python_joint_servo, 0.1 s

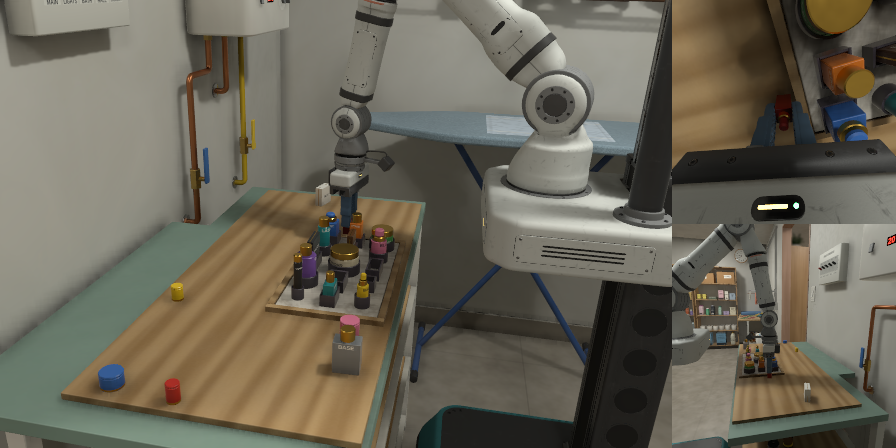R joints 13 42 127 -1 12 1, 453 -91 51, -1 0 -100, 22 97 0, 18. Torso joints 527. Base. Camera 237 1168 544, 18 -91 -37, -98 -20 2
arm.servo_j([0.227, 0.729, 2.216, -0.016, 0.201, 0.013])
arm.gripper.move(0.018)
torso.move(0.527)
base.move(0.000, 0.000, 0.000)

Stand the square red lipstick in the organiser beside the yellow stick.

arm.servo_j([0.227, 0.678, 2.228, -0.012, 0.238, 0.009])
arm.gripper.move(0.016)
